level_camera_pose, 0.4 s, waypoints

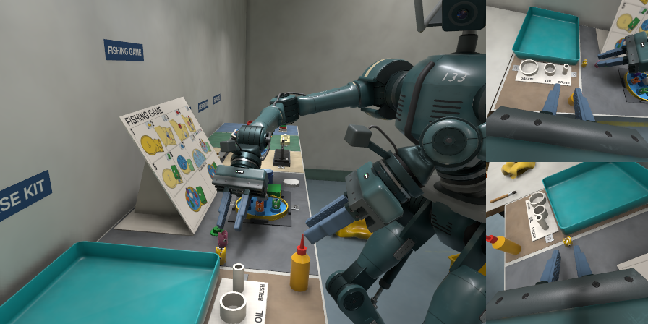R -22 311 576, -22 68 -70, -95 1 31, 26. L 112 236 424, -71 68 18, 25 0 97, 26. Base. Camera 374, 0 30 95, 100 -1 0
R494578394478568430405501531026 L528559356429568518525500597026 B500500500

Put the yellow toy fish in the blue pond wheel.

R494579392477568430405500531033
